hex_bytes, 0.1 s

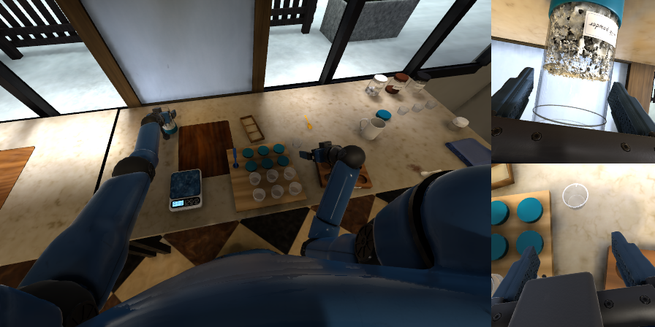R 293 628 463, -17 74 64, 96 0 26, 94. L -426 648 724, -16 50 85, -98 0 -18, 94. Base. Head -10 57. Camera 752, 0 84 54, 100 0 0

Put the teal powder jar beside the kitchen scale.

8008008008008008000008018017FA8008008006CF800800800800800
